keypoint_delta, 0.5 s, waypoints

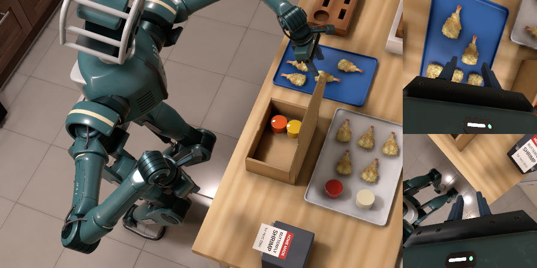R -175 1355 670, 29 93 23, 61 1 -79, 30. L 208 1497 1138, 37 92 -13, -33 0 -94, 56. Base. Camera 1563, -9 85 52, 99 11 0

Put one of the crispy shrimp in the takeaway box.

L519546492497501499499501499
